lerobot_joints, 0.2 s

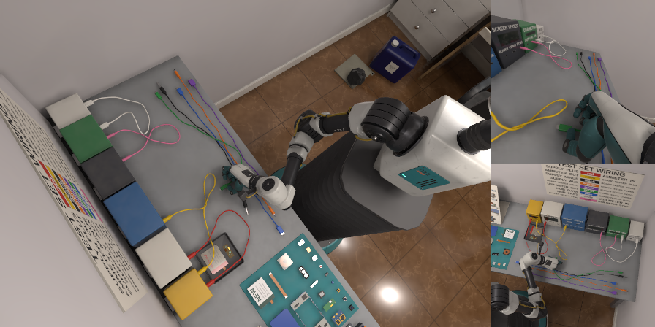R joints -13 22 114 -22 -105 133, 295 -458 21, 35 -23 -91, -56 -83 0, 12, tips 17 28 106, 18 66 107, 6 44 74, -10 40 66, -21 39 60. Torso joints 334. Base. Camera 591 -435 1118, -35 0 -94, -51 84 18
{"j1.pos": -12.6, "j2.pos": 22.4, "j3.pos": 114.0, "j4.pos": -22.0, "j5.pos": -104.8, "j6.pos": 132.8, "grip.pos": 12, "thumb_x.pos": 17.5, "thumb_y.pos": 28.1, "thumb_z.pos": 106.3, "index_x.pos": 17.6, "index_y.pos": 66.0, "index_z.pos": 107.4, "middle_x.pos": 6.3, "middle_y.pos": 43.7, "middle_z.pos": 74.1, "ring_x.pos": -9.6, "ring_y.pos": 40.0, "ring_z.pos": 65.9, "little_x.pos": -21.2, "little_y.pos": 39.3, "little_z.pos": 59.6, "t1.pos": 334.5, "forward.pos": 0.0, "left.pos": 0.0, "turn_left.pos": 0.0}

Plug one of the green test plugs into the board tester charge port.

{"j1.pos": -16.3, "j2.pos": 24.6, "j3.pos": 115.2, "j4.pos": -20.4, "j5.pos": -97.8, "j6.pos": 129.6, "grip.pos": 12, "thumb_x.pos": 17.4, "thumb_y.pos": 28.4, "thumb_z.pos": 106.3, "index_x.pos": 17.6, "index_y.pos": 65.7, "index_z.pos": 107.3, "middle_x.pos": 6.3, "middle_y.pos": 43.7, "middle_z.pos": 74.3, "ring_x.pos": -9.7, "ring_y.pos": 40.0, "ring_z.pos": 66.0, "little_x.pos": -20.9, "little_y.pos": 39.3, "little_z.pos": 59.7, "t1.pos": 334.5, "forward.pos": 0.0, "left.pos": 0.0, "turn_left.pos": 0.0}
